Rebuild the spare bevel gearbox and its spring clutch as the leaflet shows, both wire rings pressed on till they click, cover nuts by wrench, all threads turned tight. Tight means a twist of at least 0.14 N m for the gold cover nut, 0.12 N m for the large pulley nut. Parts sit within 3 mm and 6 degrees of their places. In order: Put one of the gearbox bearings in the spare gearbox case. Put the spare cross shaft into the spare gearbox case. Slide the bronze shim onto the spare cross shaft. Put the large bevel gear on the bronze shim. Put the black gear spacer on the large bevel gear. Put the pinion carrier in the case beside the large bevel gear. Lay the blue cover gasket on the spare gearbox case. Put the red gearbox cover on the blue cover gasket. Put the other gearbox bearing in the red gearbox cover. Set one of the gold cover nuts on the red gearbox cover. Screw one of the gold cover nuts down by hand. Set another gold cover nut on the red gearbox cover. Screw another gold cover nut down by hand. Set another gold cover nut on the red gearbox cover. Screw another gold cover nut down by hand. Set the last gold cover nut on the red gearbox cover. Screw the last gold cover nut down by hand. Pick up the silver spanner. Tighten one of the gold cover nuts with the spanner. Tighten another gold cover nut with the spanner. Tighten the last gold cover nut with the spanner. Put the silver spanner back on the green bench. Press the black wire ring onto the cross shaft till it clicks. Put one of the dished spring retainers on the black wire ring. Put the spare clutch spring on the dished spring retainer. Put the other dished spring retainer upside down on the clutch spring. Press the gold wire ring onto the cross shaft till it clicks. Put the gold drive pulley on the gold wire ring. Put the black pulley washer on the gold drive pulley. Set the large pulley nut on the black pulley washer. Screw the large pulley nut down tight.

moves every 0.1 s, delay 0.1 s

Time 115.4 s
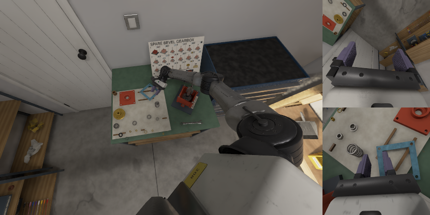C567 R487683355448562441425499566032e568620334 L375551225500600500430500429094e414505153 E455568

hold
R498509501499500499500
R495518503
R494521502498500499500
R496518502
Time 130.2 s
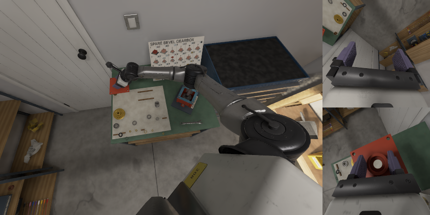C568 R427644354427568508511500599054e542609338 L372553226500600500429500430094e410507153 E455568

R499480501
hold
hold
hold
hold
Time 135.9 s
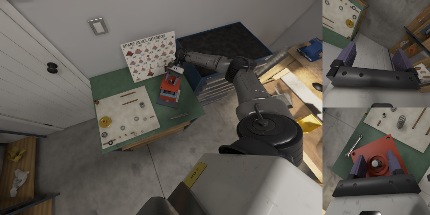C568 R517660355462566435413499550054e593605334 L373553221500600500429500430094e412507149 E455568

R501523502
R500517501
R500512501
R500508501
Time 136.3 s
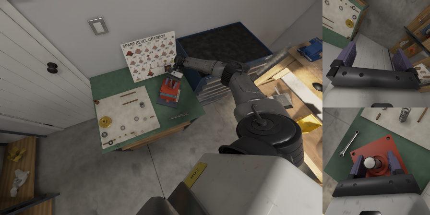C568 R517669355462566435413499550054e590610333 L373553221500600500429500430094e412507149 E455568

hold
hold
R500498501
hold
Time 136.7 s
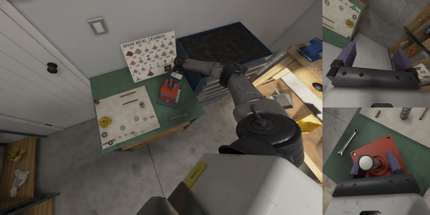C568 R517671355462566435413499550054e589610333 L373553221500600500429500430094e412507149 E455568

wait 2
R501506502
R501513501
R500511501
hold
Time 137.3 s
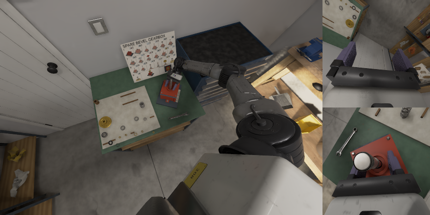C568 R517675354462566435413500550054e587612332 L373553221500600500429500430094e412507149 E455568

hold
hold
R500500500500500500511
hold
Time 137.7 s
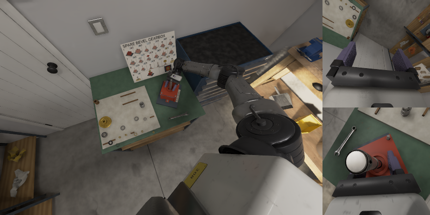C568 R517676355462566435413499550054e587612332 L373553221500600500429500430094e412507149 E455568

hold
hold
hold
R501500500
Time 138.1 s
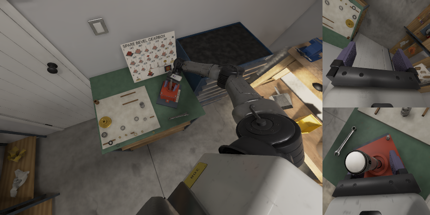C568 R517676355462566435413499550065e587612332 L373553221500600500429500430094e412507149 E455568

hold
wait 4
R501501500
hold
hold
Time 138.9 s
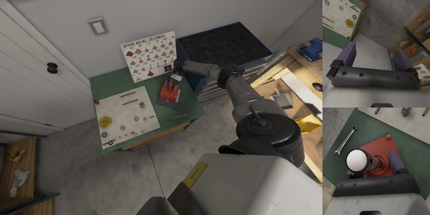C568 R517676355462566435413500550065e587612332 L373553221500600500429500430094e412507149 E455568

hold
R499486500
R499472500
R500460501
R501457500e515477506
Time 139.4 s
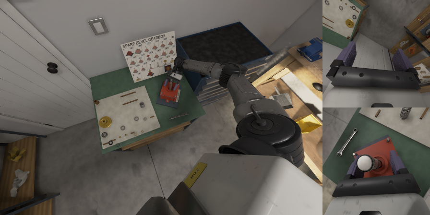C568 R517668355462566435413499550065e591608333 L373553221500600500429500430094e412507149 E455568

R499454499
R496456498500501500500
R483468489500503500500
R469483479499505500487
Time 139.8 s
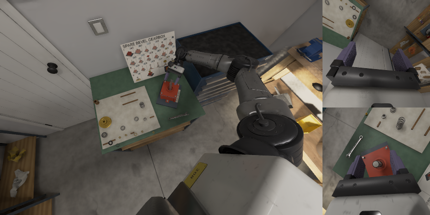C568 R516650354462567436414499551065e596600335 L373553221500600500429500430094e411507149 E455568

R458496471499506500500
R454504469500507500500
R454507468500508500500
R453508468500508500500
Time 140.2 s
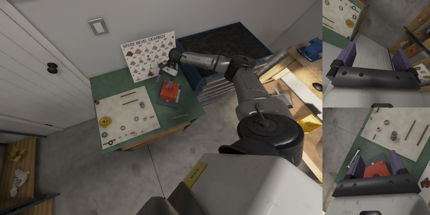C568 R498649342456567440419500559060e590605335 L373553221500600500429500430094e412507149 E455568

R453508468500508500500
R453508468500508501500
R454509468500507501500e472513499
R454510468500507500500
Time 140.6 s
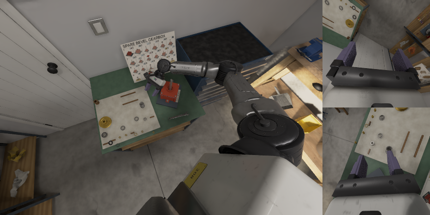C568 R479652329450566445426500567052e579611335 L373553221500600500429500430094e412507149 E455568

R454510469500508500500
R454511469500508500500
R455512469500508500500
R455513470501508500500
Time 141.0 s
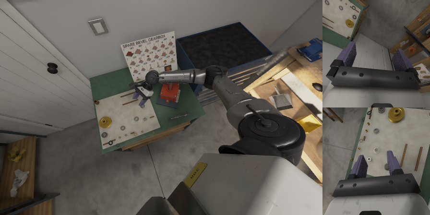C568 R459657316444566450434501575052e564617332 L373553221500600500429500430094e412507149 E455568

R455514469501507500500
R455514469500507500500
R455516469500508500500
R455516470500508500500
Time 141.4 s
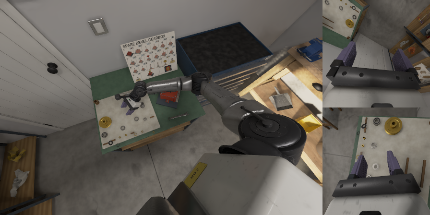C568 R440663303439567456442500581052e547623327 L373553221500600500429500430094e411507149 E455568

R455517470501507500500
R455517470501507500500
R456518470500508500500
R456518470500508500500
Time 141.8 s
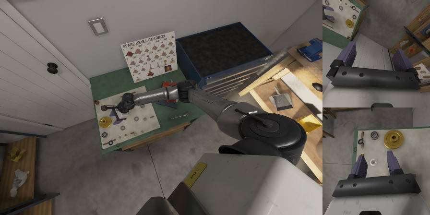C568 R421670290435567463451500587052e529628316 L373553221500600500429500430094e412507149 E455568

R456518470501508500500
R457518471501507499500
R463519474500506499500
R470519480500506500500
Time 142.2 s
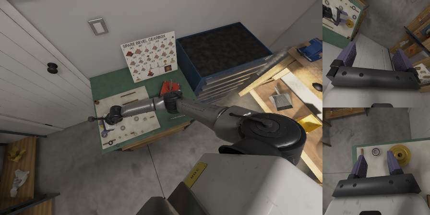C568 R403677278432567470460500592052e512630301 L373553221500600500429500430094e412507149 E455568

R482521488
R493521495
R499515501
hold
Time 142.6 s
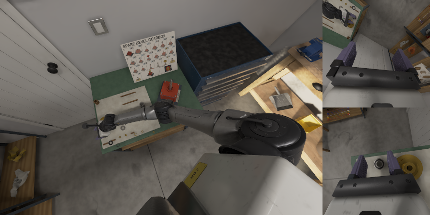C568 R396685273431567473464500593052e506631292 L373553221500600500429500430094e412507149 E455568

R500500501
hold
hold
hold
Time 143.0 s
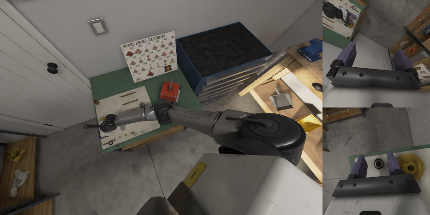C568 R396685273431567473464500593052e506631292 L373553221500600500429500430094e412507149 E455568

hold
R500509500
R499518499
R500521498
R500518499
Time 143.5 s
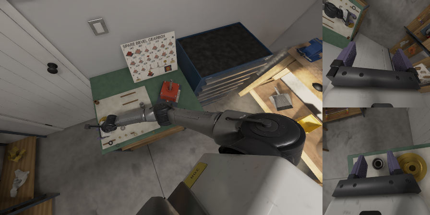C568 R396690273431567473464500593052e504631289 L373553221500600500429500430094e412507149 E455568

R500516501
R500513500
R500508500
hold
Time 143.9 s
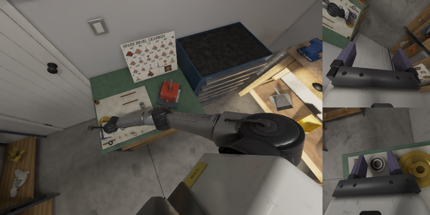C568 R396696273431567473464500593052e502632285 L373553221500600500429500430094e411507149 E455568

R500500501
R500499500500501500481
hold
hold
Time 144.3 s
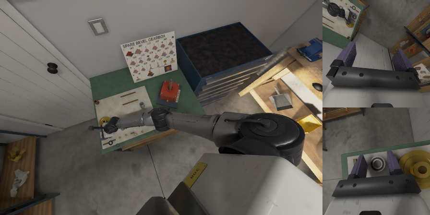C568 R396696273430567473465500594052e503632285 L373553221500600500429500430094e411507149 E455568

hold
hold
hold
hold
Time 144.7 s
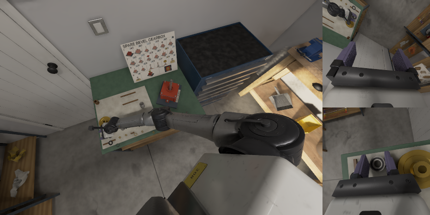C568 R396696273430567473465500594040e503632285 L373553221500600500429500430094e411507149 E455568

hold
R502487502
R506474505500499500490
R519469515501497500500
R532472522500496500500
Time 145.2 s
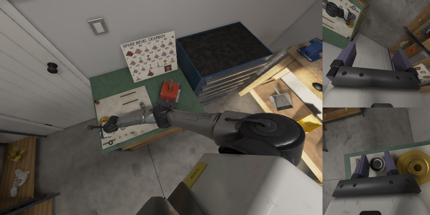C568 R398689275431567473464500593040e509632295 L373553221500600500429500430094e411507149 E455568

R541474528500496500500
R543474529499496500500
R542475529499495500500
R542476529500495500500
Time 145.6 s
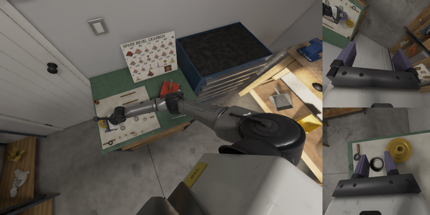C568 R414678286432567470459500591040e527631312 L373553221500600500429500430094e411507149 E455568

R542475530500495500500
R543475530500495500500
R543476530499495500500
R543477530499495500500
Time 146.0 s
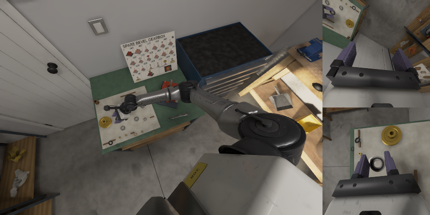C568 R432668298434567466453499588040e545625325 L373553221500600500429500430094e411507149 E455568

R543477531500495500500
R544479531500495500500
R544480531500495500500
R545481531499496500500
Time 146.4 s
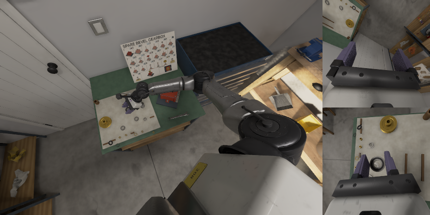C568 R450659310437567461447500585040e563617332 L373553221500600500429500430094e411507149 E455568

R545481531499496500500
R545483531500495500500
R545483532500495500500
R545484532500495500500
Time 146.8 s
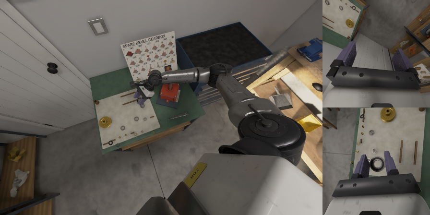C568 R469652323439567457442500582040e580609335 L373553221500600500429500430094e411507149 E455568

R546486532500495500500
R546487532500495500500
R545487532500495500500
R546488533500495500500
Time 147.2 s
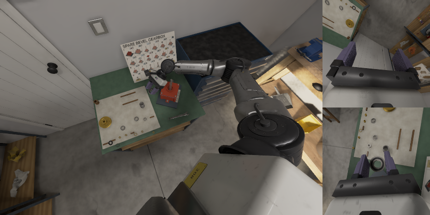C568 R488645336442567453437500578040e594601335 L373553221500600500429500430094e411507149 E455568

R546488532499495500500
R545488531499496500500
R541491528500496500500
R535496524500496500500
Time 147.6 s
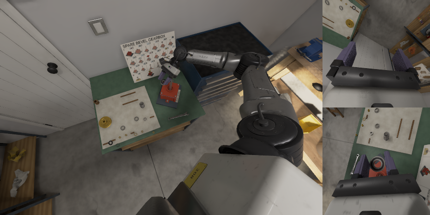C568 R508640349445567449432500573040e604594333 L373553221500600500429500430094e411507149 E455568

R522505516
R510514508500499499500
R502513501
hold
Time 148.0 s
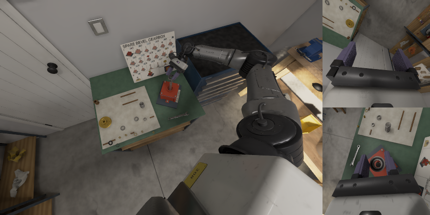C568 R516643355447567448430500571040e605595333 L373553221500600500429500430094e411507149 E455568

hold
hold
hold
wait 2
R501507501501500500500e499499501
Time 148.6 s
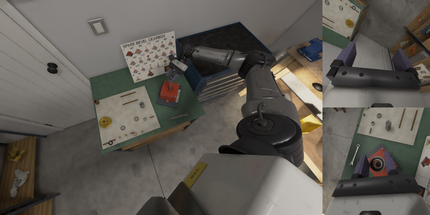C568 R516644355447567448430500571040e605595333 L373553221500600500429500430094e411507149 E455568

R501515501
R501521500501500500500
R501524499
R501522500
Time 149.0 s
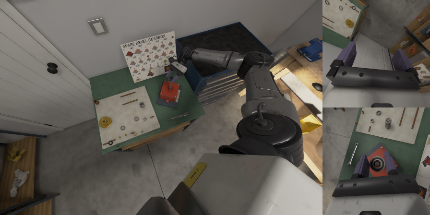C568 R516650355448568448430500571040e604597332 L373553221500600500429500430094e411507149 E455568

R500517500
R500513500
R500509500
R500505501
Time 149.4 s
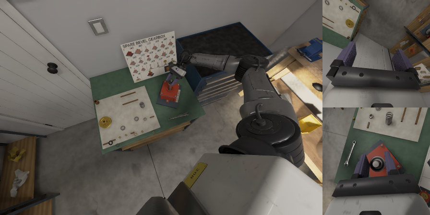C568 R516657355447568449430499571040e602600332 L373553221500600500429500430094e411507149 E455568

hold
R500500500
hold
R500502500
R500512500
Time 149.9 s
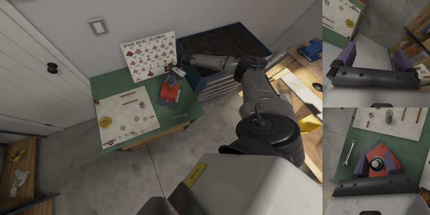C568 R516658355447568449430499571040e602600332 L373553221500600500429500430094e411507149 E455568

R500523500
R500528499
R500526500
R500516500
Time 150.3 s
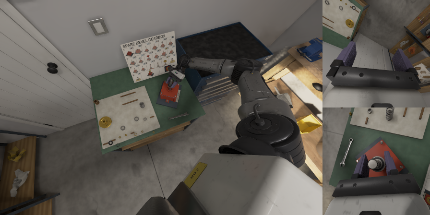C568 R516667355447568448430500571040e599605331 L373553221500600500429500430094e412507149 E455568

hold
hold
hold
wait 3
R500503501
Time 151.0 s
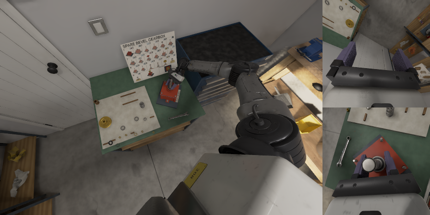C568 R516670355447568449430499571040e598606331 L373553221500600500429500430094e411507149 E455568

R500507501500500499500
R500509500
R500509500
hold
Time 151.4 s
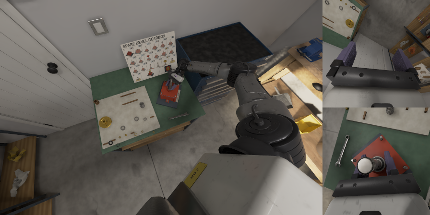C568 R516673355448568449430500571040e597608331 L373553221500600500429500430094e412507149 E455568

hold
R500500501
hold
R500500500500500500510
hold
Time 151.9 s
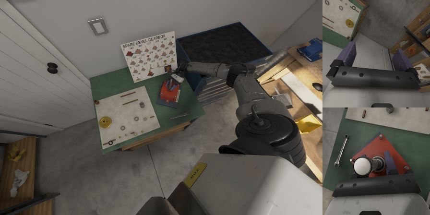C568 R516674355448568449430500571040e597608331 L373553221500600500429500430094e411507149 E455568

hold
hold
hold
hold
R500487500
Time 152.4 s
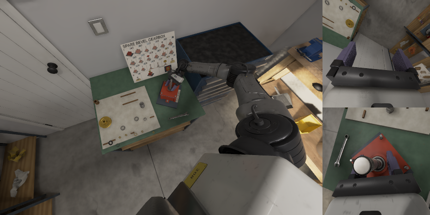C568 R516674355448568449430500571050e597608331 L373553221500600500429500430094e411507149 E455568

R500472500
R500461501
R500457501
R499455500
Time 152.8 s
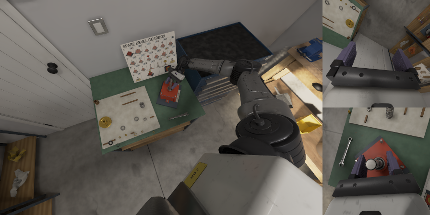C568 R516662355448568449430500571050e601601332 L373553221500600500429500430094e411507149 E455568

R499457497500499500500
R494472482503496497500
R489489467507492495471
R484505456510490493500
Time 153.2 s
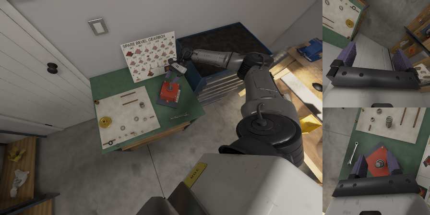C568 R515648351452572449427500569050e604595333 L373553221500600500429500430094e411507149 E455568

R483514453511489492500e491502504
R483519451511489492500
R483520452511489493500
R484522452512489493500
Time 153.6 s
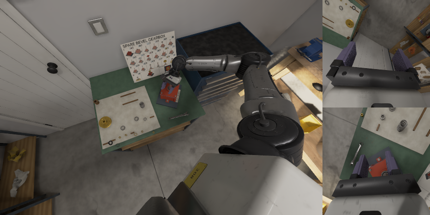C568 R508653331468584456417498556036e599598334 L373553221500600500429500430094e412507149 E455568

R484523454512489493500
R484524455512489494500
R483526455512489494500
R484528456512489495500
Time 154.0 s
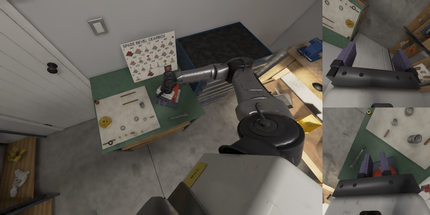C568 R501663312483593467409498542021e587608335 L373553221500600500429500430094e412507149 E455568

R484528457512490495500
R485529458512490496500
R484531458512490496500
R484531459511490497500
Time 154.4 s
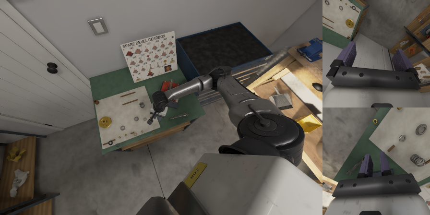C568 R494675294493598482404498527021e570620330 L373553221500600500429500430094e412507149 E455568

R484530459511490497500
R487527465510492497500
R490526473508494498500
R495524485505496499500
